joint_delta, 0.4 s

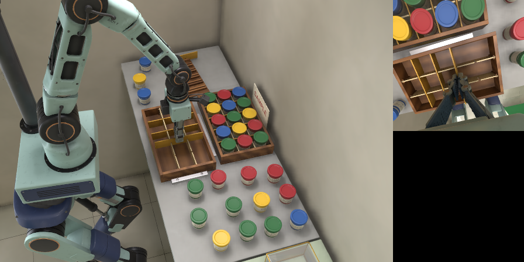R joints -7 16 5 133 -2 31 9, 359 73 63, -1 0 -100, 10 -99 0, 2. Torso joints 315. Base. Camera 255 -836 1130, 12 65 -75, 98 -18 0

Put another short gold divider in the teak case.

R496528495509492460507498
